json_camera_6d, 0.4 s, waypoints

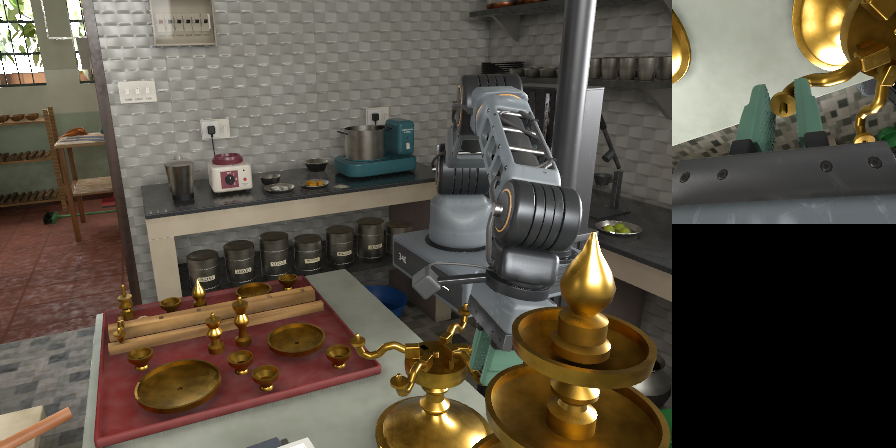R 184 168 611, -15 94 30, -16 -32 93, 21. Base. Camera 528, -3 -95 -31
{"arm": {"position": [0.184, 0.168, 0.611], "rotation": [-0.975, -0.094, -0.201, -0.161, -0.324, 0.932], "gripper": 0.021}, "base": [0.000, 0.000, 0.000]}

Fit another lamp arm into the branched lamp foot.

{"arm": {"position": [0.184, 0.177, 0.614], "rotation": [-0.975, -0.094, -0.202, -0.162, -0.324, 0.932], "gripper": 0.000}, "base": [0.000, 0.000, 0.000]}
